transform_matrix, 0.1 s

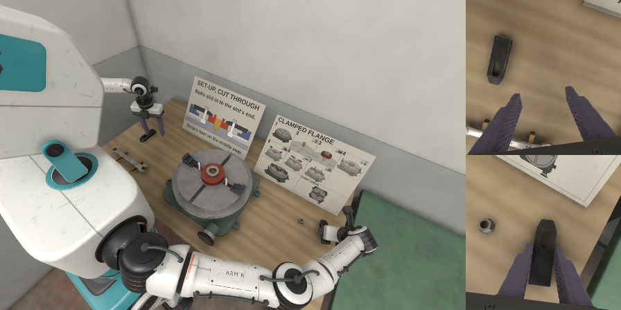R 564 -578 19, 36 20 -91, 47 -88 0, 32. L 445 309 103, 0 0 -100, 51 -86 0, 68. Base. Camera 59 -430 862, 53 36 -77, 61 -79 6
right matrix: 0.803 0.473 0.362 0.564 0.430 -0.881 0.199 -0.578 0.413 -0.004 -0.911 0.019; gripper: 0.032
left matrix: 0.859 0.512 -0.001 0.445 0.512 -0.859 0.000 0.309 -0.001 -0.001 -1.000 0.103; gripper: 0.068
base: 0.000 0.000 0.000

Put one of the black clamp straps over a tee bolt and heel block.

right matrix: 0.803 0.473 0.362 0.564 0.429 -0.881 0.199 -0.578 0.413 -0.004 -0.911 0.019; gripper: 0.021
left matrix: 0.952 0.305 0.003 0.450 0.305 -0.952 0.008 0.362 0.005 -0.007 -1.000 0.077
